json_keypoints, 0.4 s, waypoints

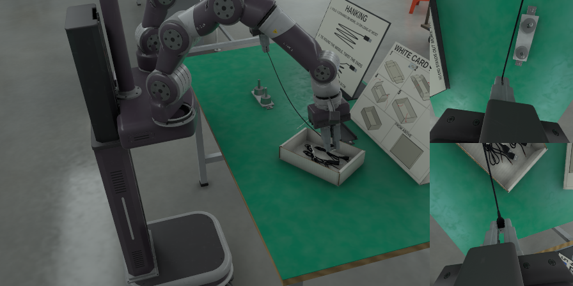R 439 -453 179, 13 -8 -99, 99 -10 14, 14. L 504 229 184, 14 1 -99, -99 5 -14, 2. Base. Camera -48 -1283 838, 17 81 -56, 97 -25 -7
{"right": {"points": [423.9, -443.3, 297.3, 422.7, -451.7, 176.4, 456.0, -455.2, 181.1]}, "left": {"points": [486.9, 228.1, 302.7, 493.4, 229.6, 182.4, 515.1, 228.4, 185.6]}, "base": [0.0, 0.0, 0.000]}

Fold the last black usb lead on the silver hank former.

{"right": {"points": [424.4, -443.1, 297.1, 429.7, -452.2, 177.2, 449.5, -454.2, 179.9]}, "left": {"points": [487.3, 228.2, 302.5, 494.5, 229.7, 182.3, 514.6, 228.6, 185.2]}, "base": [-95.7, 59.8, -0.001]}
